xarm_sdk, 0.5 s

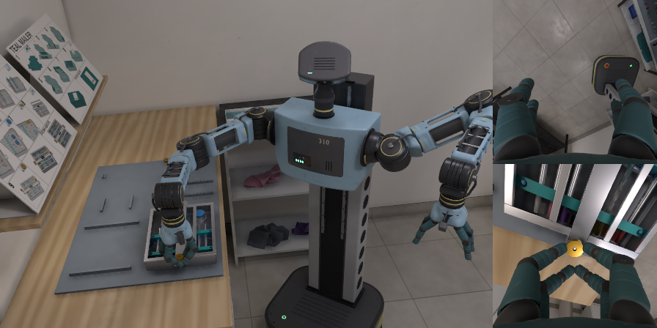R 602 -181 68, 0 0 -100, -85 52 0, 19, tips 18 -18 131, 19 18 131, -19 6 127, -19 -7 127. L 252 441 110, 0 0 -100, 0 -100 0, 112, tips 19 66 131, 19 -66 131, -19 -66 131, -19 66 131. Base. Camera 1334 570 980, -71 -49 -51, -53 84 -6
right.set_servo_cartesian([602.5, -180.8, 67.9, 179.8, 0.1, -121.4])
right.set_gripper_position(148)
right.move_thumb(18.1, -17.6, 130.9)
right.move_index(18.6, 18.1, 131.1)
right.move_middle(-18.6, 6.4, 127.4)
right.move_ring(-18.6, -7.5, 127.4)
left.set_servo_cartesian([252.1, 441.4, 110.0, 179.9, 0.1, 0.1])
left.set_gripper_position(850)
left.move_thumb(18.6, 66.1, 131.0)
left.move_index(18.6, -66.1, 131.0)
left.move_middle(-18.6, -66.1, 131.0)
left.move_ring(-18.6, 66.1, 131.0)
base.move(0.0, 0.0, 0.0)

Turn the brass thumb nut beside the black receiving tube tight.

right.set_servo_cartesian([610.2, -201.5, 68.1, 179.8, -0.1, -198.7])
right.set_gripper_position(29)
right.move_thumb(18.1, -3.6, 125.9)
right.move_index(18.6, -2.9, 122.1)
right.move_middle(-18.6, -1.5, 123.0)
right.move_ring(-18.6, 0.5, 123.1)
left.set_servo_cartesian([251.9, 441.2, 110.1, 179.9, 0.1, 0.1])
